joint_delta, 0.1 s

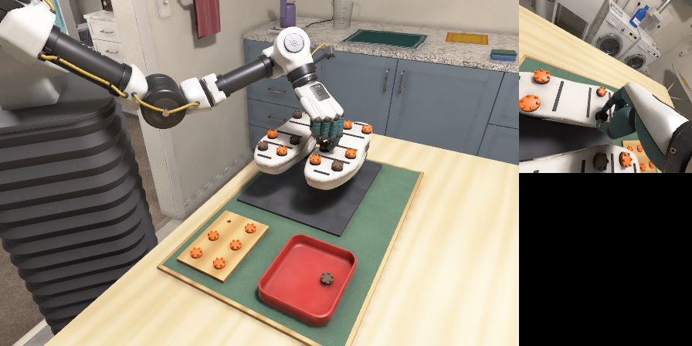R joints 42 -8 65 -41 -93 66, 594 -256 1017, 0 0 -100, 36 -93 0, 9, tips 16 31 124, 15 65 125, 6 44 69, -10 40 61, -21 40 55. Torso joints 453. Base. Camera 258 -942 1445, 21 80 -56, 96 -27 -4

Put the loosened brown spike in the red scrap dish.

R434530646637580201491t500513496i502487496m500500498r500500497l500500498 B500500500
